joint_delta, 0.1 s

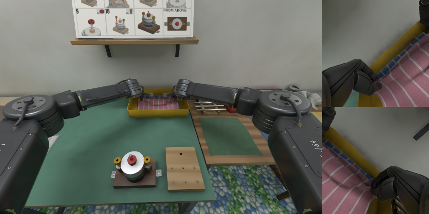R joints 93 22 -104 74 -133 52 -108, 709 -83 62, 25 0 -97, 97 2 25, 0, tips 14 39 102, 18 51 104, 4 48 104, -10 46 102, -23 47 92. L joints 91 26 -100 76 45 -54 71, 709 110 61, 25 0 -97, -97 -2 -25, 0, tips 13 -32 104, 16 -44 106, 3 -44 105, -11 -39 103, -23 -40 92. Torso joints 596. Base. Head 0 40. Camera 140 0 476, 76 0 -65, 0 -100 0

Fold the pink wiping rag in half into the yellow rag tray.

R471460498404504451472500t501511495i499492497m500496498l500500500 L473460501406502548472499t502480492i500515494m500506497r500500500l500500500 B500500500 E500500
